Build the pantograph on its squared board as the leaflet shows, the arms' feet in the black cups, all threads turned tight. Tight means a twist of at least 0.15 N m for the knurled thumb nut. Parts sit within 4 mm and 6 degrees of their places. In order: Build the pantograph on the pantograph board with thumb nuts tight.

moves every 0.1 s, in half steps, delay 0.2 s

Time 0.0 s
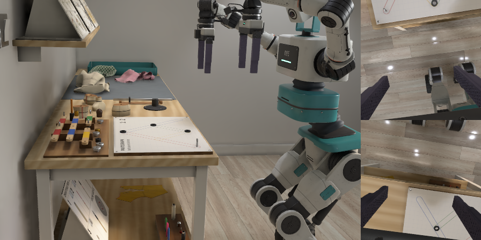C514 R522560700500600500516500401128e554506767 L558550635500600500484500599128e614497586

hold
B503500504
B513500515
B525501530
L497502497 B537502544
R498502496 B546502555
B553503564
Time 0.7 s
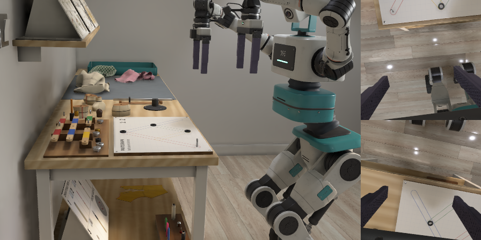C514 R516560691500600500522500403128e546506762 L556550628500600500478500597128e614497584

L500502497 B558503570
B560504572
B558504570
B554504566
L501498501 B547503558
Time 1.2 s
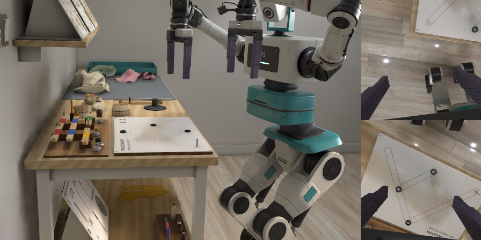C514 R494560650500600500546500411128e507506728 L548550600500600500454500589128e616497572

B539502547
B528501534
B516500520
R500498503 L500498503 B505500510
L499498504 B499500516
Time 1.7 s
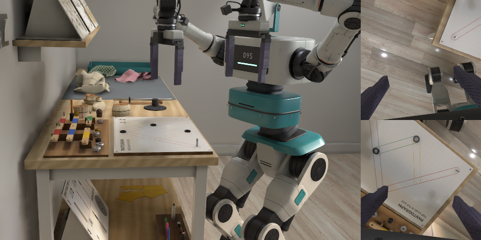C514 R485561618500600500561500421128e482506693 L548550578500600500438500579128e620497563

L501500501 B499500533
B500500549
R503500497 B501500555
R501500499 B500500551
B500500539
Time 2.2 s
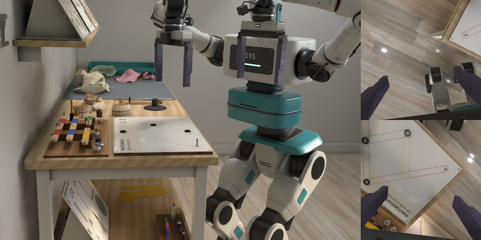C514 R493560606500600500570500429128e480506682 L560550574500600500430500571128e631497566

R499500501 B500500520
L497500500
R497500503
R499500501
hold
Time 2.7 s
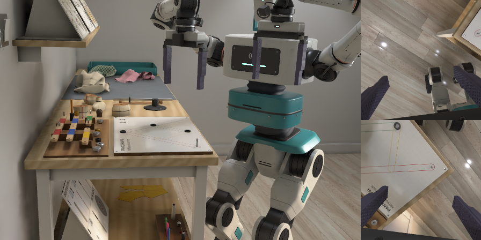C514 R501560598500600500577500436128e481506669 L570550572500600500423500564128e644497571

L500500500
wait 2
R485498502500506503460 L512500484
R465500506500512503460 L524500465
R441520508500522506460 L537500445
R421546512499530510500 L545500430
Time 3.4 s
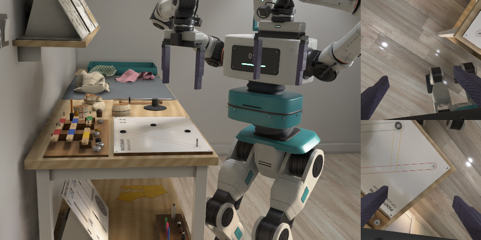C514 R498560598499600500575501433128e480506669 L572550570500600500423500564128e644497571

R406560514498534511460 L552500423
R400562514498536511460 L553500421
R400562514496536510460 L551500424
R400562514496536510471e478522521 L546500429
R400562517495536512500 L539500443e513504504
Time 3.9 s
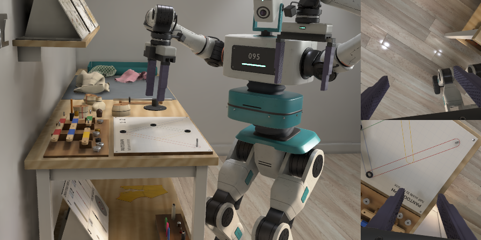C514 R475574601490600500551505414054e474511675 L585550550500600501423499564128e653504570

R402562516493536513500 L528502461e507496507
R399562516493536513500 L512500481e503494506
R400562514495536512500 L503500494
R406560514493534510500
R418556512493528510500
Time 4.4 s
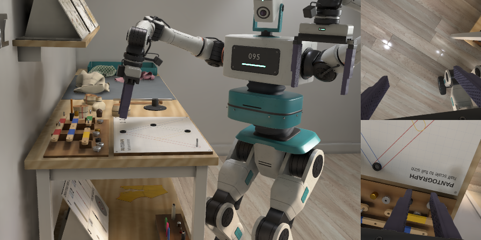C514 R447591605480598500519504402036e468518680 L592550539500600500423500564128e657505571

R441546508495520509500
R466534504496510504500
R486518501497504503500
hold
hold
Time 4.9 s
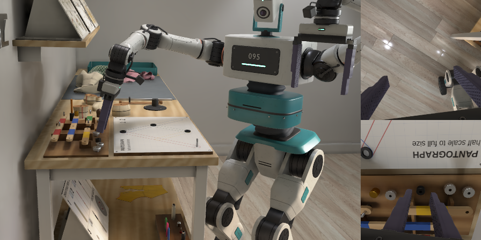C514 R431603608475597501499500400036e466526679 L592550539500600500423500564128e657505571

hold
R494510500
R492522500
R490528502
R492528500
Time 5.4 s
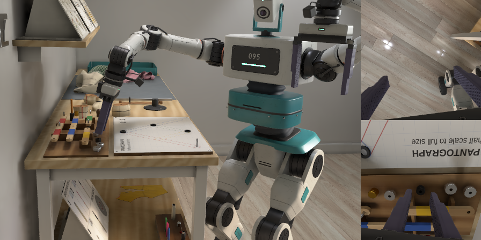C514 R430605608474597500499500400036e466527679 L592550539500600500423500564128e657505571

R493526499
R494524500
R496516502
hold
hold
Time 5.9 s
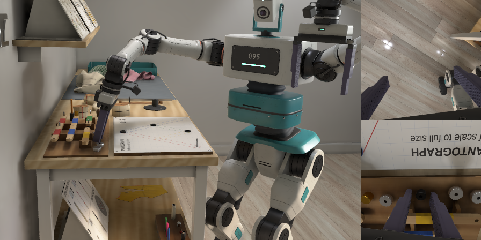C514 R428612608474597500499500400036e465531678 L592550539500600500423500564128e657505571

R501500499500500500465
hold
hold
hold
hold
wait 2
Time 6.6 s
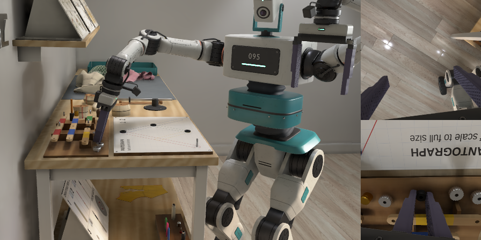C514 R428612608474597500499500400019e465531678 L592550539500600500423500564128e657505571

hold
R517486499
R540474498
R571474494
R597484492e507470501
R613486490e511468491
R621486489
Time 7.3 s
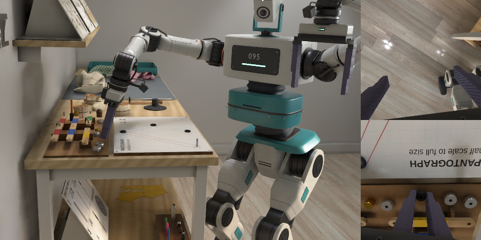C514 R437608607474596500499500400020e465528680 L592550539500600500423500564128e657505571

R623486488
R621486489
R623486488
R623486488
R623486488e539476454
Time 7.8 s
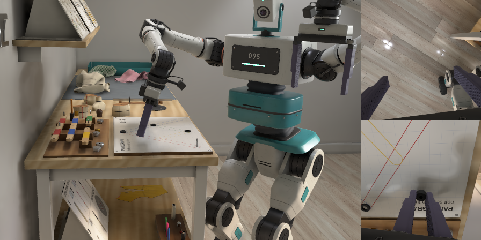C514 R469604604473596500499500400019e470521675 L592550539500600500423500564128e657505571

R621486489
R616488489
R604492490
R575504493
R545514495
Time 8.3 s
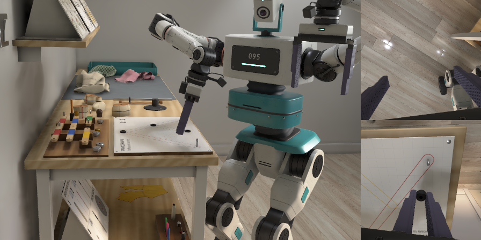C514 R502601601473596500499500400019e481515662 L592550539500600500423500564128e657505571

R521512498
R507504498
hold
hold
hold
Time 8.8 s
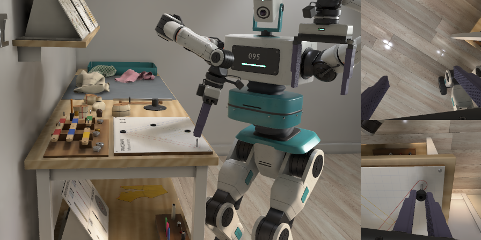C514 R514602600474597500499500400019e486516656 L592550539500600500423500564128e657505571

R497504500
R497508500
R500510500
R500510500
R500510500
R500510500
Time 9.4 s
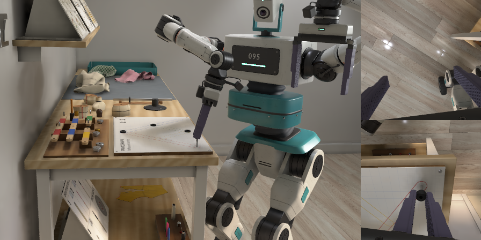C514 R514604600474597500499500400019e486517656 L592550539500600500423500564128e657505571

R500510500
R500512500
R500512500
R500510500
R500510500
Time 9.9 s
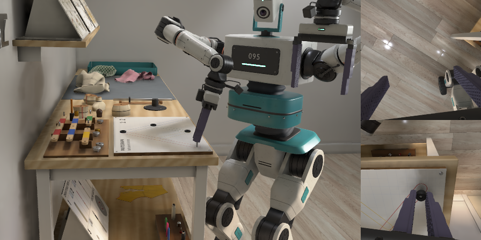C514 R514607600474597501499500400019e486518655 L592550539500600500423500564128e657505571

R500510500
R500510500
R500510500
R500510500
R500510500
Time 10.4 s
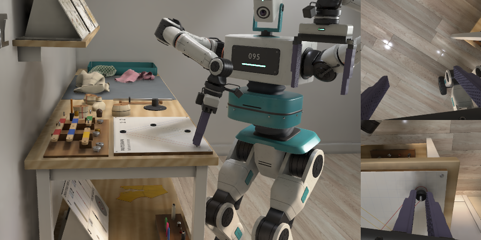C514 R514610600474597500499500400019e486520655 L592550539500600500423500564128e657505571

hold
R500502500
hold
hold
R500500500500500500510
R500500500500500500509
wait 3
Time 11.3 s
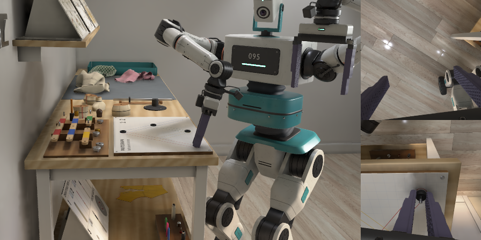C514 R514611600474597500499500400019e486521654 L592550539500600500423500564128e657505571

hold
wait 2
R492480503497502500500
R476464505493506499500
R442468512484518496500
R409482522477528492500e434484589
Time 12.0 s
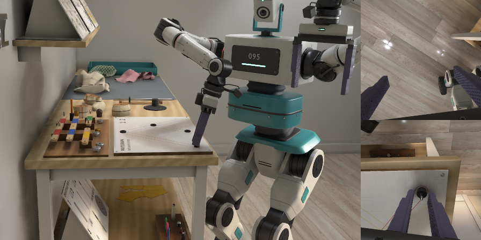C514 R512608601474597499498499400028e485520655 L592550539500600500423500564128e657505571

R388490527471534490500
R382490528470536489500
R382492528470536486500
R382492528471536484500
R384492529471536484500e468530615
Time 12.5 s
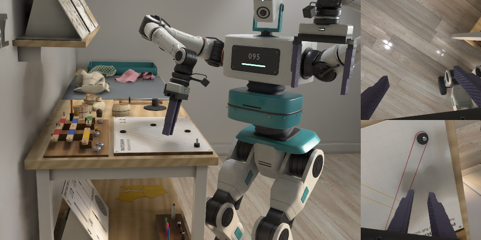C514 R486604607480596482469476408028e468518680 L592550539500600500423500564128e657505571

R382492528472536483500e481526607
R382490528474536481500e489532598
R382490528474534481500e495536588
R384492529474534478500
R381490529473534476500
